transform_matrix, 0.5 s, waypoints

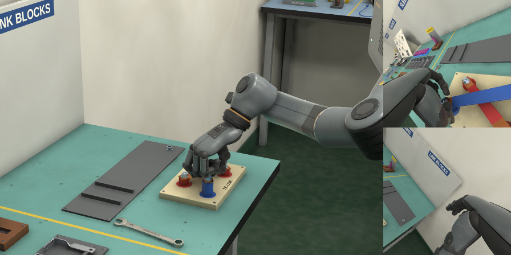R 496 -159 452, 0 0 -100, 100 0 0, 96, tips 17 -13 122, 29 106 124, 6 107 125, -18 107 121. L 514 218 55, 0 0 -100, -84 -55 0, 4, tips 17 -32 108, 25 -61 109, 6 -44 75, -13 -40 66. Camera 444 1500 719, 8 -92 -39, -100 -9 2
right matrix: 0.000 1.000 -0.002 0.496 1.000 0.000 0.001 -0.159 0.001 -0.002 -1.000 0.452; gripper: 0.096; thumb: 0.017 -0.013 0.122; index: 0.029 0.106 0.124; middle: 0.006 0.107 0.125; ring: -0.018 0.107 0.121
left matrix: 0.549 -0.836 -0.003 0.514 -0.836 -0.549 -0.002 0.218 0.000 0.004 -1.000 0.055; gripper: 0.004; thumb: 0.017 -0.032 0.108; index: 0.025 -0.061 0.109; middle: 0.006 -0.044 0.075; ring: -0.013 -0.040 0.066

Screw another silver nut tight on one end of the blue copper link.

right matrix: -0.002 1.000 -0.001 0.495 1.000 0.002 0.000 -0.155 0.000 -0.001 -1.000 0.453
left matrix: 0.550 -0.835 0.000 0.510 -0.835 -0.550 -0.005 0.230 0.004 0.003 -1.000 0.056; thumb: 0.017 -0.031 0.108
